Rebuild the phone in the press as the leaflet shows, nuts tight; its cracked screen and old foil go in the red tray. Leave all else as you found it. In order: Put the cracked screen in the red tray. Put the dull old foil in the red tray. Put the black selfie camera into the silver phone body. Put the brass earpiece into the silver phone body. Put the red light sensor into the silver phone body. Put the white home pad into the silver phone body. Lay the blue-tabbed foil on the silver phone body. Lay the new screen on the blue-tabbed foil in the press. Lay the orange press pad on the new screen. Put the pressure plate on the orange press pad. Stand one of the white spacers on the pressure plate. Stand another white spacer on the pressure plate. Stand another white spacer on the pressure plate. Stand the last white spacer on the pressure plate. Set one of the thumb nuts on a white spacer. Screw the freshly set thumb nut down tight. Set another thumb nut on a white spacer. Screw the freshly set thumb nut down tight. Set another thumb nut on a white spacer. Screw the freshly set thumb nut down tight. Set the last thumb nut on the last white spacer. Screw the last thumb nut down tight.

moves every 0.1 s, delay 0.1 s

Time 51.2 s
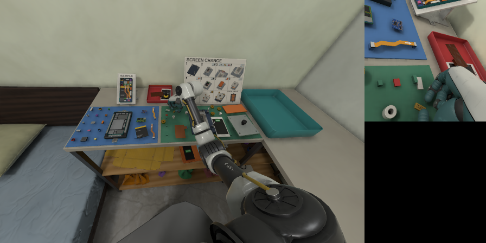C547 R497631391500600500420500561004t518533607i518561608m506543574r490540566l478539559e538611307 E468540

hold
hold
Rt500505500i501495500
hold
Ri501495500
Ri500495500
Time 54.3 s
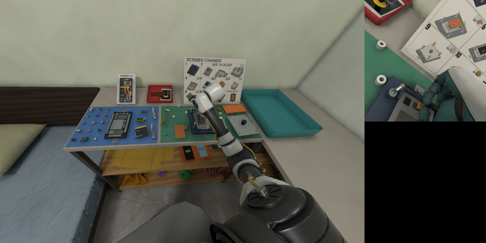C547 R536624387505600500492500600000t518536606i519555608m507544567r490541559l478541553e567613298 E468540

hold
R499501499497504500500
R498503500495508500500
R497504500496507500500
R498504499
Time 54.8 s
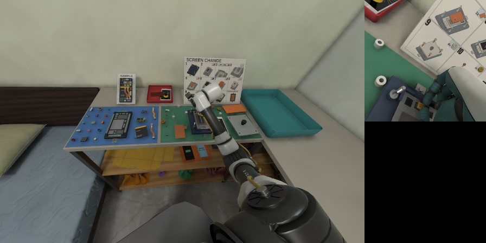C547 R536625387505600496499504600000t518536606i519555608m507544567r490541559l478541553e563613299 E468540

hold
hold
hold
hold
R500499499
hold
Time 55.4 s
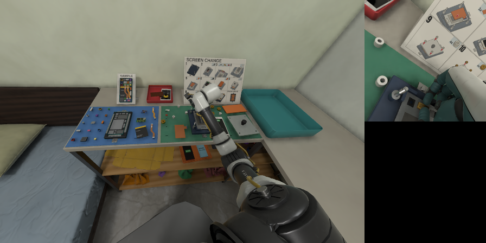C547 R536626387505600495500505600000t518536606i519555608m507544567r490541559l478541553e561614299 E468540

hold
R500499499
hold
hold
Rt500502499i500498499
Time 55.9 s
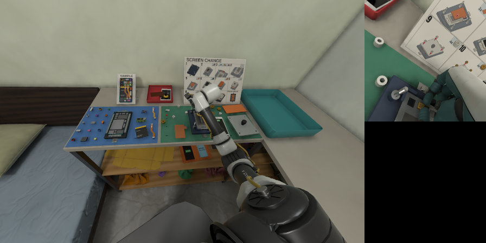C547 R536626387505600495500505600000t518535606i519555608m507544567r490541559l478541553e561614299 E468540

Rt500501500i500500501
Rt500498500i500502500
Rt500498500i500503500
hold
Rt501500500
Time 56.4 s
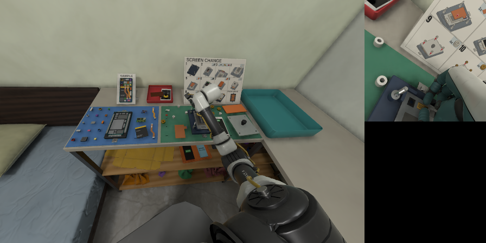C547 R536627387505600495500505600001t517534606i519556607m507544567r490541559l478541553e561614299 E468540

R500495499t500501500
R500488499
R500482499i500502501m500500502r500500501l500499501
R499479498m500500504r500499503
R499482498i499501500m500500506r500499505l500500502
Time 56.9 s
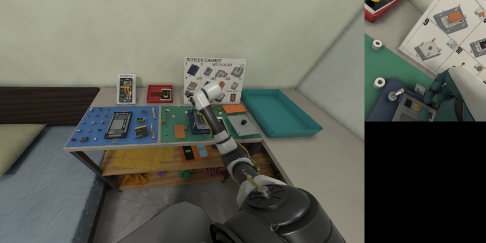C547 R536623387505600495500505600002t518534607i519558608m507544567r490541559l478541554e561613300 E468540

R500489499m500500505r500499505l500500502
Rr500500502
Rm500500502r500500502l500500502
hold
R499494499500501500500t500496500i500504500l500500502
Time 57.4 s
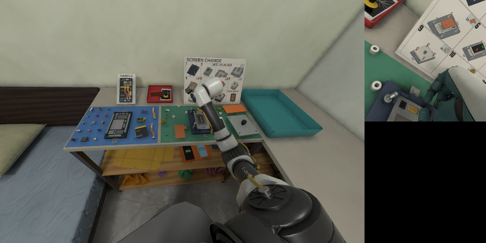C547 R536619387505600495500505600002t518535607i518559608m507543573r490540565l478540557e561611302 E468540

R498487499
R487483497500503500500
R471486494501507500500l501499501
R455491492501510501500
R447496491502512501500
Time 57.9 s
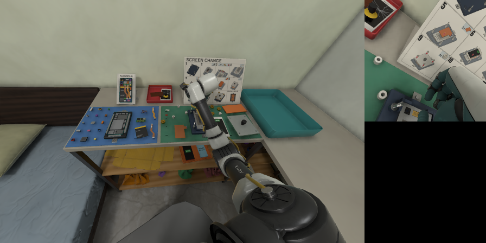C547 R528614386504600495507504600008t517531606i518563608m507543574r490540566l478540559e552612304 E468540

R446498491502513501500
R447500490502514501500
R447501491502514501500l500500501
R447504491502513501500
R453511492502511501500
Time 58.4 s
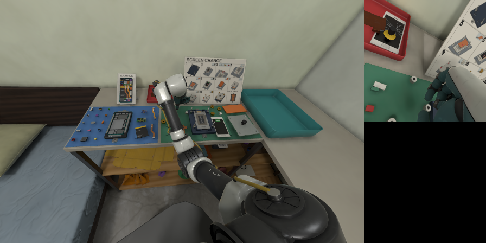C547 R501615382501600498530502595008t517531606i518563608m507543574r490540566l479539559e517614300 E468540

R463522493502509500500
R477527495501506500500
R490524497
R498515499
hold
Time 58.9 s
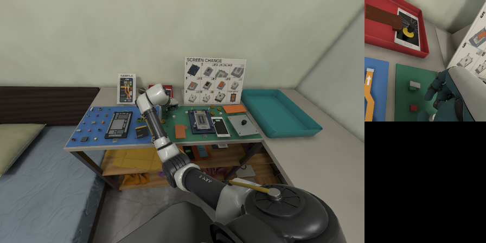C547 R488626380500600499541500591008t517531607i518563608m507543574r490540566l478540560e504614292 E468540

R500499499501500500500
hold
hold
R499504500500502500500
R497510502500504500500
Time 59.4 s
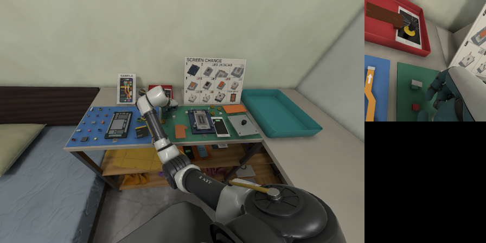C547 R487627380500600500541500591008t517531607i518563608m507543574r490540566l478540560e504614291 E468540

R497512501
R498510500
R499506499
R500501499500501500500
R500498499
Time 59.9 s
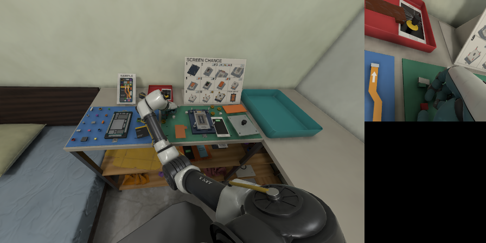C547 R487632381500600500544500590008t517531607i518563608m507543574r490540566l478540560e504615290 E468540

hold
Rt500505500i500495500
hold
Ri500495500
Ri501495500
Rt500501500i501495500
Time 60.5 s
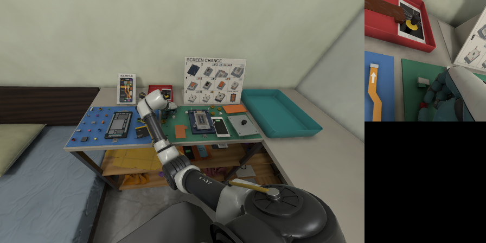C547 R487632381500600500545500589001t518535607i518559608m507543574r490540566l478540560e504615291 E468540

Rt500497499i500499499
Rt500500498i500498498m500500499r500500499l501500498
Rm500500497r500500497
Rt500503499i500497499l501500497
Rm500500497r500500497
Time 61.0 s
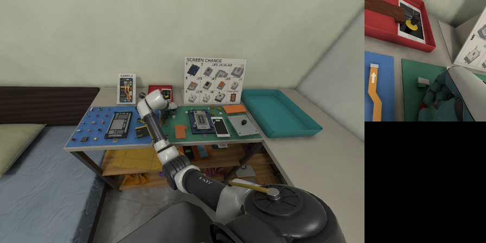C547 R487632381500600500545500589000t518534605i519556607m507543573r490540565l479540558e504615291 E468540

Rm500500497r500500497l500500498
Rm500500497l500500498
Rt500503499i500497499m500500497r500501498l500500498
R500498499r500501498l500501498
R500493499
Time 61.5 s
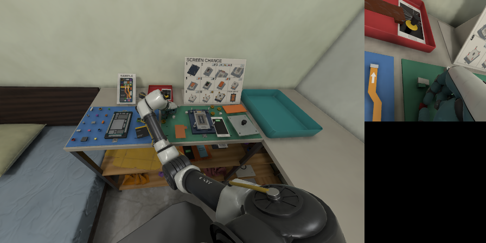C547 R487632381500600500545500589000t518535606i519556608m507543568r490540561l479540555e504615291 E468540

R500485499
R500471499
R503460499500498499500i501496498m500501499r500501499
R518458501501495496500
R536465503502491493500
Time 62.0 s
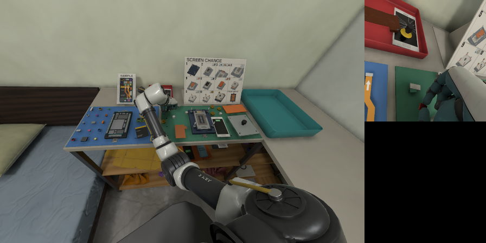C547 R487622381501600500544500590000t517535606i519555608m507544567r490541559l478541554e502612293 E468540

R550478505502488491500
R555489505502486489500
R557496505503485489500
R556498504504485489500
R557499504505485489500
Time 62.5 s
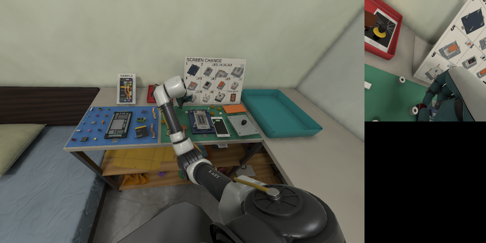C547 R512613384516599505523491597000t517535606i519555608m507544566r490542559l478541554e520616299 E468540

R556502504506486490500
R551509504506487491500
R544517503505489493500
R526521501503493496500
R509519500
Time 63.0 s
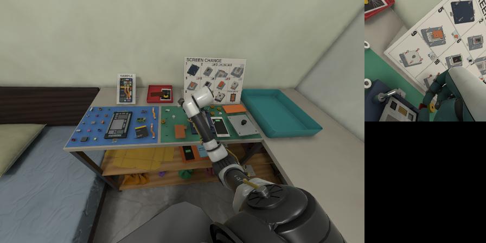C547 R539617387530593520497480598000t517534606i519555608m507544566r490542559l478541554e556620294 E468540

R499512499
hold
hold
hold
hold
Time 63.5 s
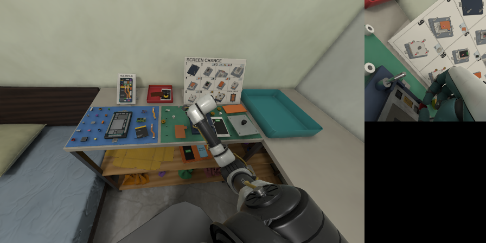C547 R542623387530593521494479598000t517534606i519555608m507544566r490542559l478541554e561620291 E468540

hold
R500501499
R500504500
R500505499
R499503499
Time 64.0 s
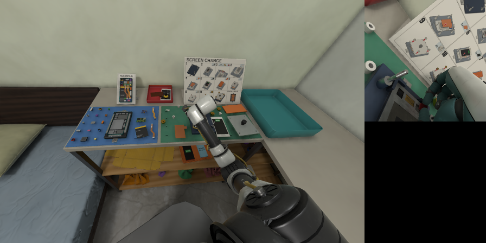C547 R542624388530593521494480598000t517534606i519555608m507544566r490542559l478541554e561621290 E468540

hold
hold
hold
R499498499
hold
R499498498
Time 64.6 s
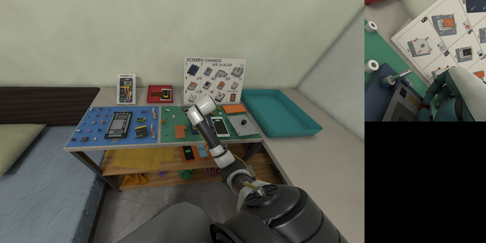C547 R541625388530593521494479598000t517534606i519555608m507544566r490542559l478541554e561621290 E468540

hold
hold
Rt501503499i500498499
Rt500501500i500499500
Rt500499500i500501500
Rt500497500i500503500
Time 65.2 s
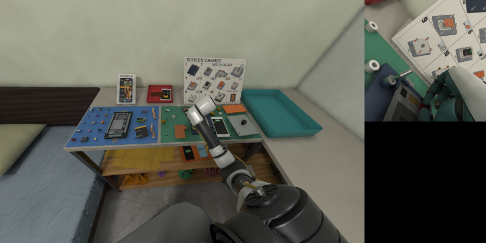C547 R541625387530593521494479598000t518534607i519555608m507544566r490542559l478541554e560621290 E468540

hold
Rt499500500i500504500m500499503r500500502l500500502
R499497499t500501500i499502500m500499505r500499505l501498503
R499493499t500502500m500500506
R500488499m499500505r500499505l501499503
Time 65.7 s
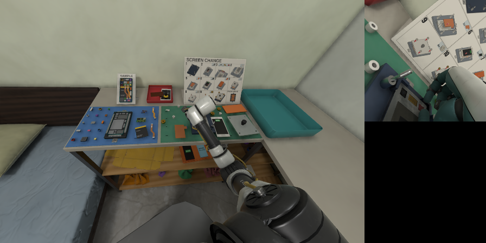C547 R541625387530593521494479598003t517533606i518559608m507543570r490541562l479540556e560621290 E468540

R500484499m499500502r500500502l500500502
R500485499m500500502r500500502
R499490499m500500501l500500502
R499494499
Rl500500501
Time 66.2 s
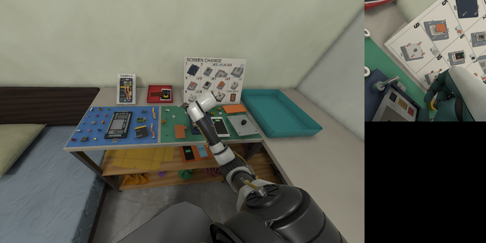C547 R541620388530593521494479598003t517534606i518560608m506543574r490540566l479539559e560620292 E468540

hold
R500497499t500498500i500502500
R499491499
R494484499499500501500
R478482501497499504500
R461486504495499506500
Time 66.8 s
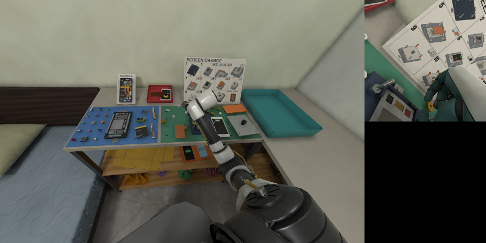C547 R540617388530593521494480598005t517532606i518561608m506543574r490540566l479539560e559619294 E468540

R449491506494499508500
R446496506493499509500
R445497506493498510500
R446498506493498510500
R446500506494498509500
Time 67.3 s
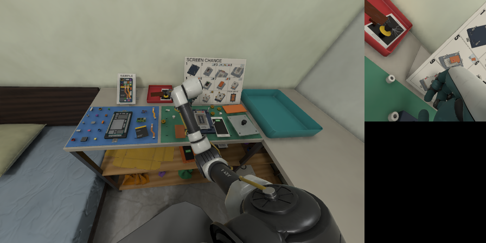C547 R516614391515598511494490599005t517532606i518562608m506543574r490540566l479539560e532616302 E468540

R448505506494499509500
R457516505495499508500
R470527503496499506500
R484529501
R495522499
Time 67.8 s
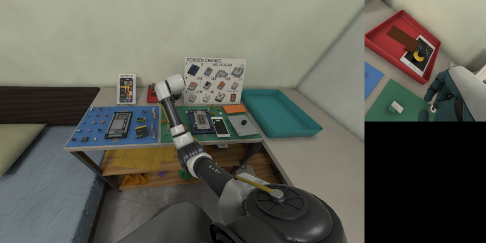C547 R492620394501600500493500600005t517532606i518562608m506543574r490540566l479539560e516610303 E468540

R500511498
hold
hold
hold
R500488499
R500479499
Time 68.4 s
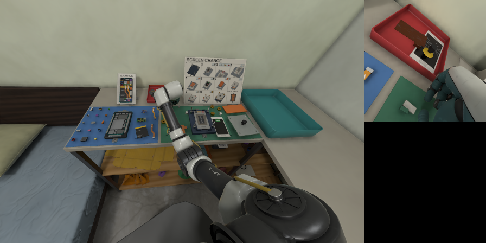C547 R491627394500600500493500600005t517532606i518562608m506543574r490540566l479539560e516612301 E468540

R500472499
R500475499
R500483499
hold
hold
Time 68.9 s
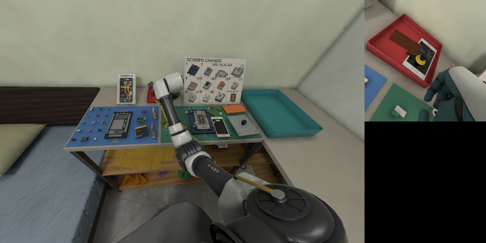C547 R491617394500600500493500600005t517532606i518562608m506543574r490540566l479539560e515609304 E468540

hold
B500497497
B499487489
B497473479
B495462470
B495457466
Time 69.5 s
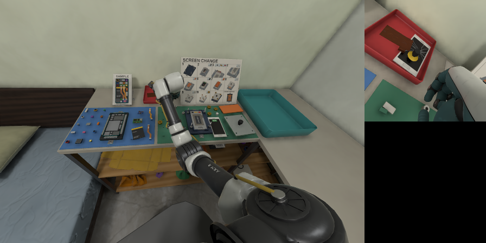C547 R492617394501600501493500600005t517532606i518562608m506543574r490540566l479539560e517609305 E468540

B495459468
R497497498 B496467474
R495496497500500500500 B498481484
hold
R495497497
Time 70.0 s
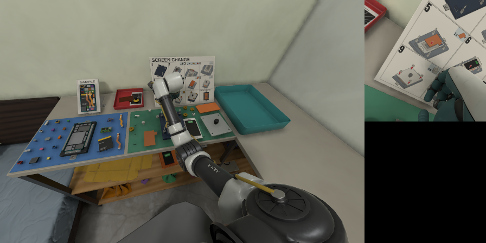C547 R490617393500600500493500600005t517532606i518562608m506543574r490540566l479539560e512608303 E468540

hold
hold
hold
hold
hold
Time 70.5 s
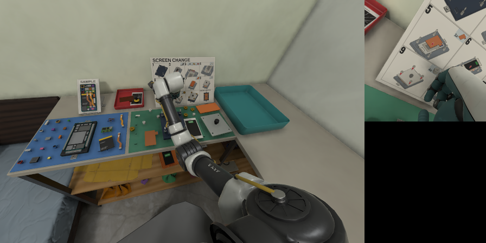C547 R491617394500600500493500600005t517532606i518562608m506543574r490540566l479539560e515609304 E468540

hold
R493499496500494500500t500495500i499505500
R486501494500487500500t500493502i499506500
R475504491500477500500t500494501
R465505488500469500500t500497500
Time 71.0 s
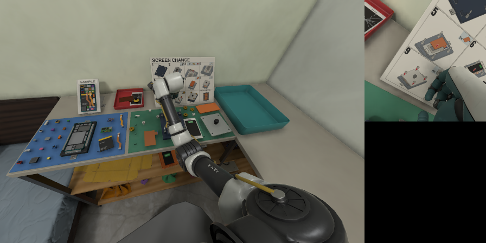C547 R488617393500600500484500599011t517529607i518565608m506543574r490540566l479539560e514609304 E468540

R460506486500465500500
R459506485500463500500
R459507485500463501500
R458506485500463501500
R458507485500462500500
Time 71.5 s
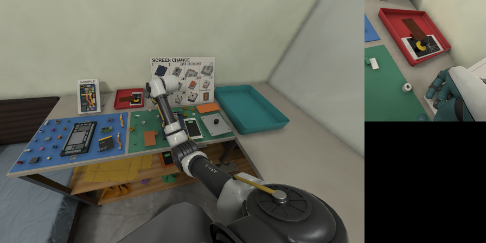C547 R469621387501600500431501572015t517526607i517567608m506543574r490540566l479539560e510607303 E468540

R458506486501462500500
R460506486500463501500
R462505486500466501500
R470504488500473501500
R480502491501481500500
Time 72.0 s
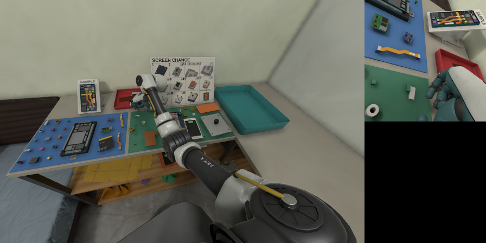C547 R448626380500600500401501516015t517526607i517568608m506543574r490540566l479539560e502595308 E468540

R491500496501490500500
hold
hold
hold
R501504497
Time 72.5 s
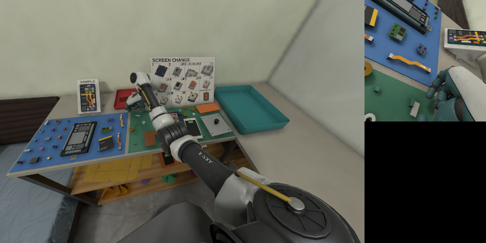C547 R443627378500600500400500498015t517526607i517568608m506543574r490540566l479539560e498589310 E468540

R501510496
R501512496
R500510497
R500505498
R500501498
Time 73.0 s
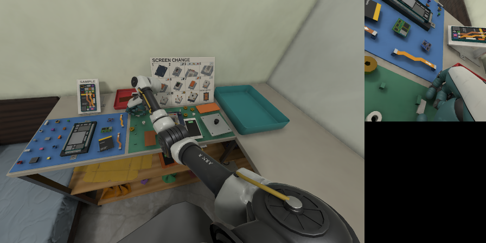C547 R443631378500600501400500498015t517526607i517568608m506543574r490540566l479539560e499591309 E468540

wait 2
Rt500505500i501495500
hold
Ri501495500
Rt500500499i500499500
Ri500497498m500500499r500500499l500500499
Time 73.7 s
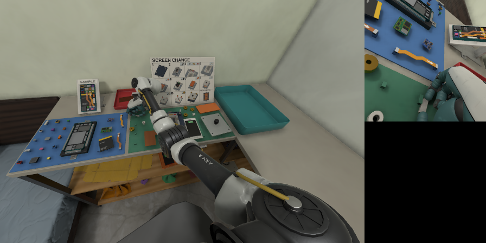C547 R443632378500600501400500498010t517529607i518564609m506543574r490540566l479539560e499592309 E468540

Rt500501499m500500497r500500497l501500497
Rt500503499i500496498
Rm500500497r500500497
Rm500500497r500500497l500500498
Rm500500497l500500498
Rm500500497r499501498l500501498
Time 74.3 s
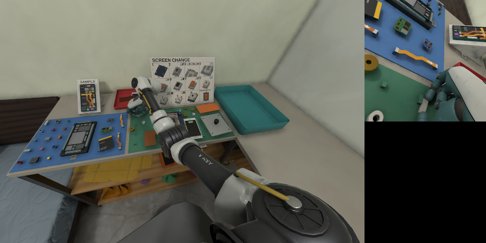C547 R443632378500600501400500498010t517529607i518564608m506543570r491540562l479539556e499592309 E468540

hold
R500498498
R500493498m500501499r500501499l500501499
R500486498
R500473499
